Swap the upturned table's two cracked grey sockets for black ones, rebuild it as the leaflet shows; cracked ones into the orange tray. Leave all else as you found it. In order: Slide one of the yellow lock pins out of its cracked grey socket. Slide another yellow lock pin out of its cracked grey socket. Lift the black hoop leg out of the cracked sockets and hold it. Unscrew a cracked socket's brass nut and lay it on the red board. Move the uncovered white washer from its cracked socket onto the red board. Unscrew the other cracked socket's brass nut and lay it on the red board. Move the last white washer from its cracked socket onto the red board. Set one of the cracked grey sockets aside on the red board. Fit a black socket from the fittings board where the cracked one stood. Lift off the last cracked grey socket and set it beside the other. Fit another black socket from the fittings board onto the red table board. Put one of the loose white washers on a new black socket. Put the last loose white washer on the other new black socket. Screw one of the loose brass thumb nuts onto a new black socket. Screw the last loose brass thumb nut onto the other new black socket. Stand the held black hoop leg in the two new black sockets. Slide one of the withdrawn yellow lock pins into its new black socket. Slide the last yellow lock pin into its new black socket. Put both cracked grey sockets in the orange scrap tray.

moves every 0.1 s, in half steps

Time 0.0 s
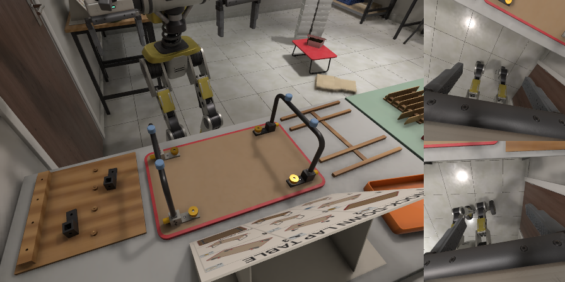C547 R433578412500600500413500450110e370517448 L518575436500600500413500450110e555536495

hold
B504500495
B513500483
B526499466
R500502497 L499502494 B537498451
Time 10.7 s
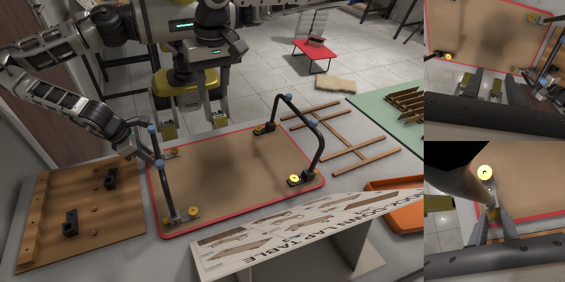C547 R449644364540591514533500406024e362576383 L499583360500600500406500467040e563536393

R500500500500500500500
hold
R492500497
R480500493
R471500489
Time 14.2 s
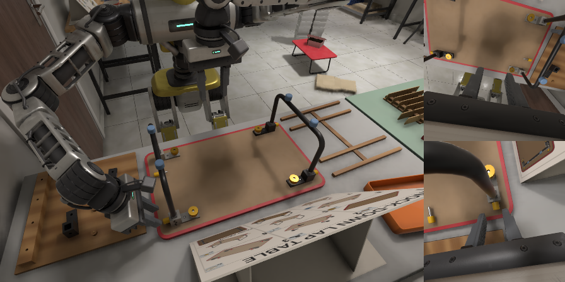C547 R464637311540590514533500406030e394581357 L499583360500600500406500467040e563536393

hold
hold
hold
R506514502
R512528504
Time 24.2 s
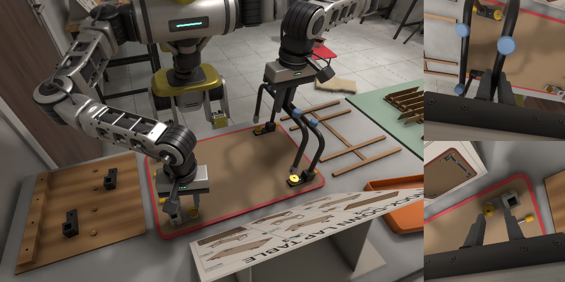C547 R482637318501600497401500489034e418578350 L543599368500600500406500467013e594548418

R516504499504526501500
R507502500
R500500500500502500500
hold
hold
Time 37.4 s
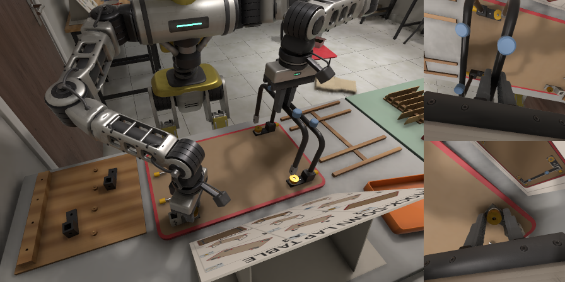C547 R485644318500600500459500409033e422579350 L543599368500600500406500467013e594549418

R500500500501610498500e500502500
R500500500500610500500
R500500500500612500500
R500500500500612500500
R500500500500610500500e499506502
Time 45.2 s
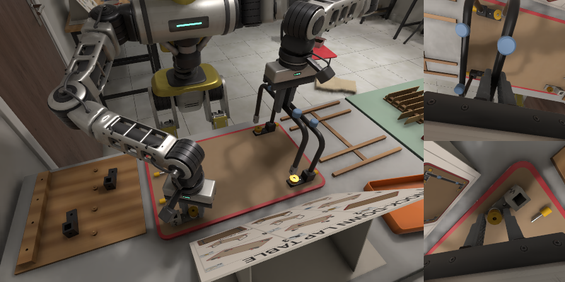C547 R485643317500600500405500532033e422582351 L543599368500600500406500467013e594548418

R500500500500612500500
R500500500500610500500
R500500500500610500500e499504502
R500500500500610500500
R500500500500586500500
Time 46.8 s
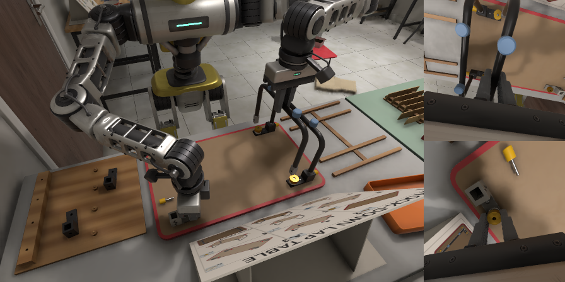C547 R485644318500600500492500600023e422584351 L543599368500600500406500467013e594548418

R500500500500418500500e500488497
R500500500500402500500
R500500500500398500500
R500500500500396500500
R500500500500396500500
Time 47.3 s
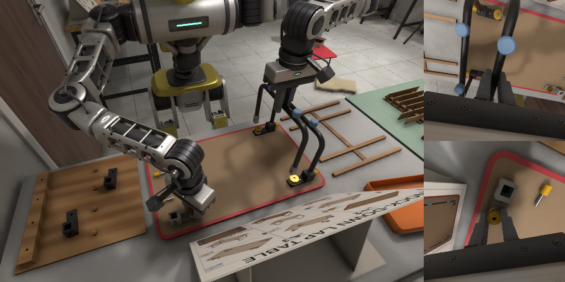C547 R485644318500600500415500553023e422582351 L543599368500600500406500467013e594548418

R500500500500398500500e500488497
R500500500500398500500
R500500500500398500500
R500500500500398500500
R500500500500396500500e501492498
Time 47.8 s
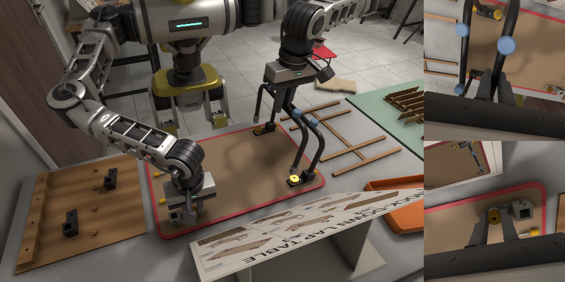C547 R485644318500600500405500469023e422581351 L543599368500600500406500467013e594549418

R500500500500396500500
R500500500500398500500
R500500500500398500500
R500500500500396500500e498490499
R500500500500396500500
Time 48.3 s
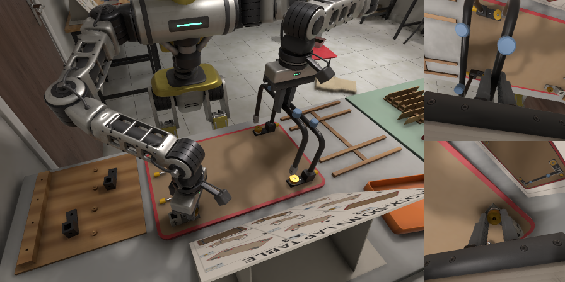C547 R485644318500600500473500404023e422579350 L543599368500600500406500467013e594548418

R500500500500398500500
R500500500500398500500
R500500500500396500500
R500500500500396500500e498490499
R500500500500398500500
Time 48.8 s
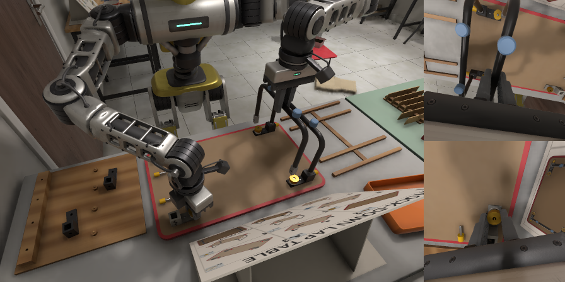C547 R485643317500600500571500430023e422578350 L543600368500600500406500467013e594549418

R500500500500398500500
R500500500500398500500
R500500500500398500500
R500500500500396500500e501492498
R500500500500396500500
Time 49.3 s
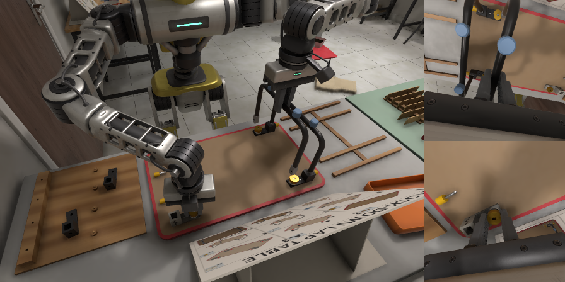C547 R485643317500600500598500519023e422577350 L543599367500600500406500467013e594548418

R500500500500398500500
R500500500500404500500
R500500500500440500500
R500500500500478500500
hold
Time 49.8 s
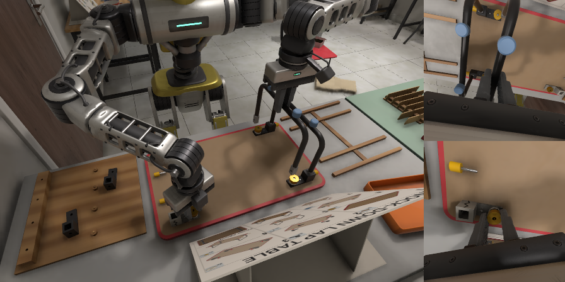C547 R485643317500600500573500568023e422576350 L543599368500600500406500467013e594548418

hold
R498500499500502500510
hold
hold
hold
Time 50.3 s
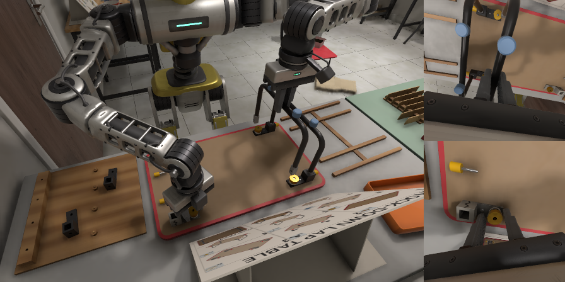C547 R485643317500600500573500568033e421576350 L543599368500600500406500467013e594548418

R502500501500506500500
R502500501500546500500e504492498
R500500500500588500500
R500498500500606500500
R500500500500610500500
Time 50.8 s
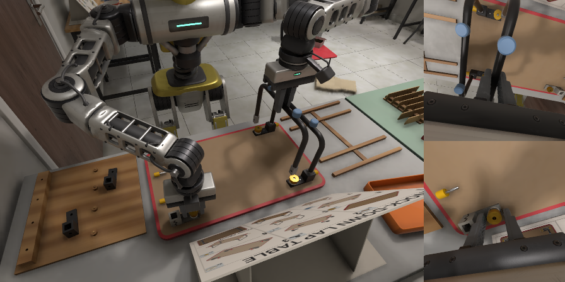C547 R485643317500600500600500510033e422576350 L543599368500600500406500467013e594549418

R500500500500612500500
R500500500500612500500e503502500
R500500500500610500500
R500500500500610500500
R499500502500610500500e500502500
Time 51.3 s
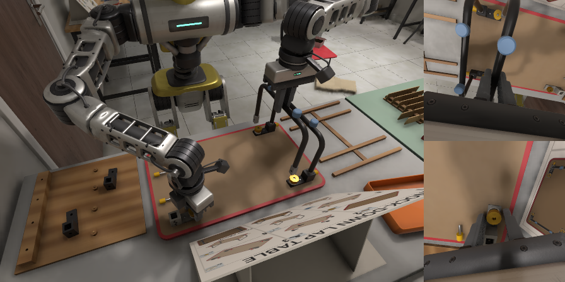C547 R485643317500600500558500419033e422578350 L543599367500600500406500467013e594548418

R499500502500610500500
R500500500500612500500
R500500500501612498500
R500500500501610498500e500502500
R500500500500610500500
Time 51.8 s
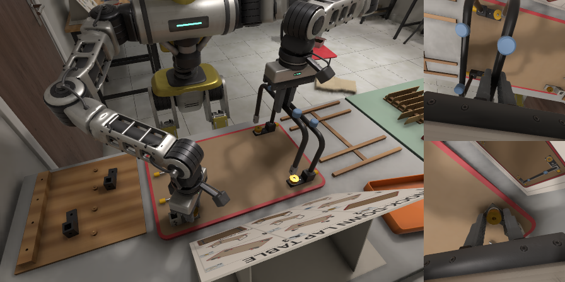C547 R485643317500600500459500409033e421579350 L543599367500600500406500467013e594548418

R500500500500610500500
R500500500500610500500
R500500500500612500500e500502500
R502500501500612500500
R500500500500610500500
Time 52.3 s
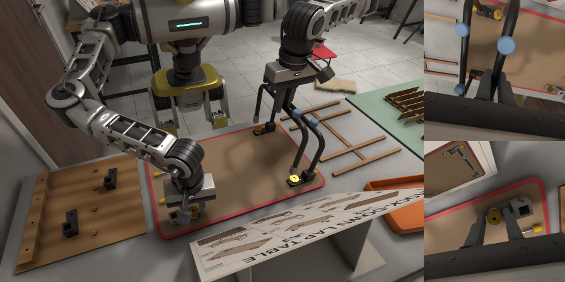C547 R485643317500600500400500491033e422580350 L543600368500600500406500467013e594549418

R500500500501610498500
R500500500500610500500e499504502
R500500500500610500500
R500500500500610500500
R500500500500612500500e499506502
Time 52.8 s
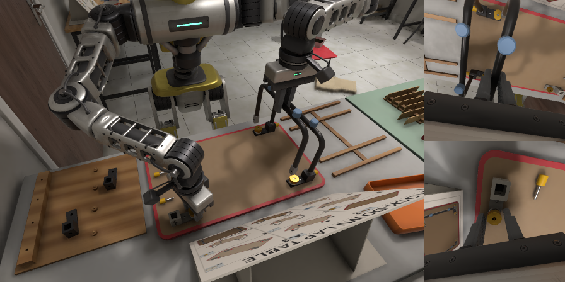C547 R485643317500600500442500581033e422583351 L543599367500600500406500467013e594548418

R500500500500612500500
R500500500500602500500
R500500500500564500500
hold
hold
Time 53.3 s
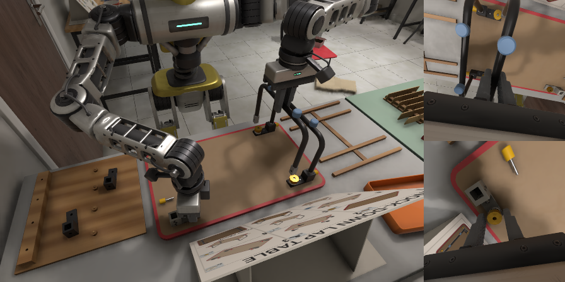C547 R485643317500600500498500600033e422584351 L543599367500600500406500467013e594549418

R500500500500500500500
hold
R500500500500500500467
hold
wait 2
R500500500500492500500
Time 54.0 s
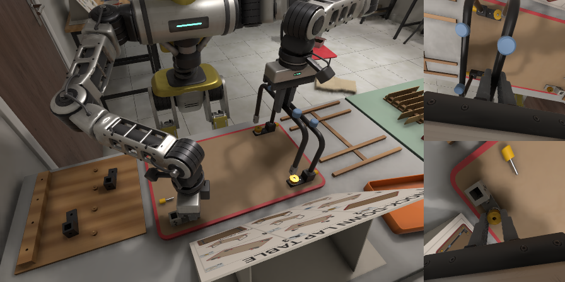C547 R485643317500600500498500600023e422584351 L543599368500600500406500467013e594549418

R500500500500454500500e498492499
R500500500500416500500
R500500500500398500500
R500500500500394500500e500488497
R500500500500392500500
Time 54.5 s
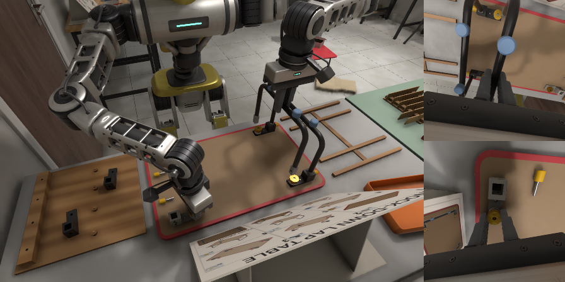C547 R485643317500600500432500573023e422582351 L543600368500600500406500467013e594549418

R500500500500394500500
R500500500500394500500
R500500500500392500500
R500500500500392500500e502488497
R500500500500394500500
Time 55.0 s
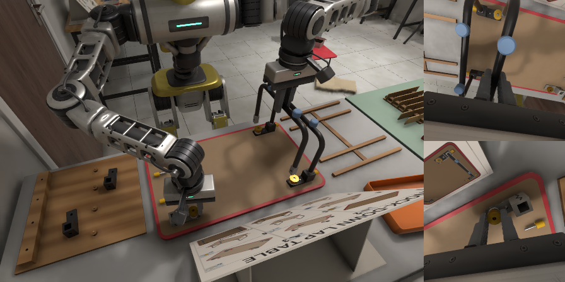C547 R485643318500600500402500481023e422580350 L543599368500600500406500467013e594549418

R500500500500394500500
R500500500500394500500
R500500500500394500500
R500500500500392500500e498490499
R500500500500392500500
